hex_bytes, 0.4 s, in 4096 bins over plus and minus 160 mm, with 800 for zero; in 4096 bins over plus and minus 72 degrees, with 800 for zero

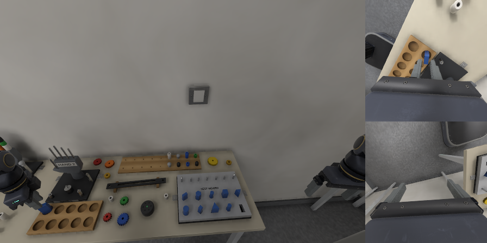R 496 506 258, 0 100 0, -99 0 10, 110. L -539 575 261, 0 100 0, -56 0 83, 22. Base. Camera 659, 0 60 80, 100 0 0

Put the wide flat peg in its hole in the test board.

8008008008008008000007F87FF8EB7FD7EE847CD6800800800
